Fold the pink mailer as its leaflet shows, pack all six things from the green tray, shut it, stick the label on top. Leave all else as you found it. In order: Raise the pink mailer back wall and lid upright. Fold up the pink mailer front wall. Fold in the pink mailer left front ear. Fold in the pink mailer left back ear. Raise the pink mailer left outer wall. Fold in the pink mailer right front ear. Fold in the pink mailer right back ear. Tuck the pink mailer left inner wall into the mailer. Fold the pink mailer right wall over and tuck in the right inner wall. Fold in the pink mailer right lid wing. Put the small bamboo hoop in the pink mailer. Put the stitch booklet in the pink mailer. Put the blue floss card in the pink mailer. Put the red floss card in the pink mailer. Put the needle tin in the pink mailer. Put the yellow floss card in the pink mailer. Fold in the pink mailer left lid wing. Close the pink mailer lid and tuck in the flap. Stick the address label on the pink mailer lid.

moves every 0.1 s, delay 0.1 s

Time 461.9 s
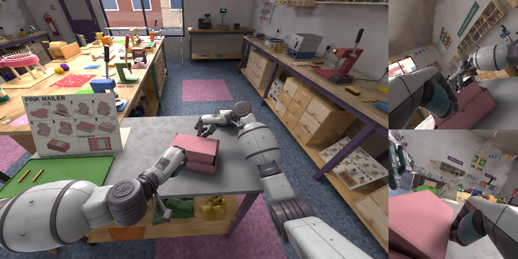C542 R508635388456589486412461526000t519549654i525565655m509555593e580631289 L490618336528579555464562430000t521452653i525436655m508446591e351590266 E500542

Lt504467485m500500496
Lt503479492i504520491m500500496
Lt505468486i506531484m500500496
Lm500500496
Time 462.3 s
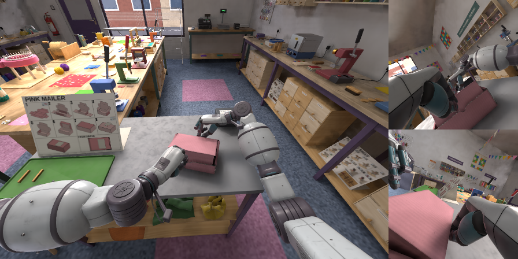C542 R508635388456589486412461526000t519549654i525565655m509555593e580631289 L490618336528579555464562430000t520450653i525437655m509446586e351590266 E500542

Lm500500496
Lm500500496
Lm500499497
Lm500499498
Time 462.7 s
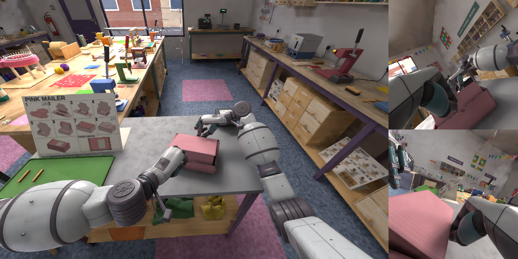C542 R508635388456589486412461526000t519549654i525565655m509555593e580631289 L490618336528579555464562430000t520449652i525437655m509446581e351590266 E500542

Lm500499498
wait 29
R500499501 L501499501499502500500e498487509
R501497502 L502498503499503501500e496476516
R501496503500501500500 L501497505499504501500e496471517
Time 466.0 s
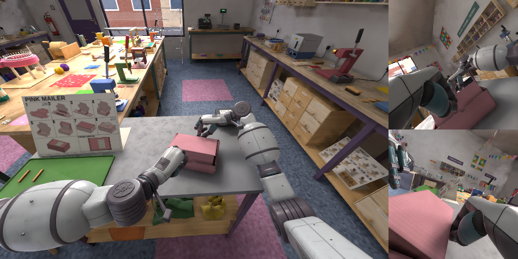C542 R508635388456589486412461526000t519549654i525565655m509555593e580631289 L490618336529579554464562430000t520449652i525437655m509444578e350589267 E500542

R502496503 L502497504498504501500e497468518
R501498502500501500500 L502497503498504501500e498463522
R501495503 L502496503499504501500e500457524
R501497503 L500498504498503501500e500456522
